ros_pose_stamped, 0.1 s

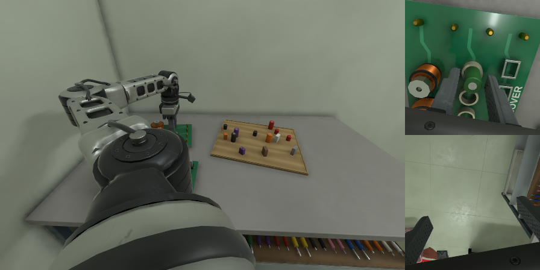R 353 -196 374, 0 0 -100, 0 100 0, 110. L 131 690 48, 0 0 -100, -36 -93 0, 34. Base. Head 72 33. Camera 68 84 406, 26 79 -55, 95 -31 0
right_pose: {position: {x: 0.3526, y: -0.1962, z: 0.3741}, orientation: {x: 0.000, y: 1.000, z: 0.000, w: 0.000}}
right_gripper: {position: 0.1100}
left_pose: {position: {x: 0.1313, y: 0.6904, z: 0.0485}, orientation: {x: -0.983, y: 0.181, z: 0.001, w: 0.002}}
left_gripper: {position: 0.0335}
base: {forward: 0.0000, left: 0.0000, turn_left: 0.000}
head: {pan: 1.256, tilt: 0.582}

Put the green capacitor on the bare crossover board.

right_pose: {position: {x: 0.3526, y: -0.1961, z: 0.3742}, orientation: {x: 0.000, y: 1.000, z: 0.000, w: 0.000}}
left_pose: {position: {x: 0.1313, y: 0.6905, z: 0.0486}, orientation: {x: -0.983, y: 0.181, z: 0.002, w: 0.001}}
left_gripper: {position: 0.0345}
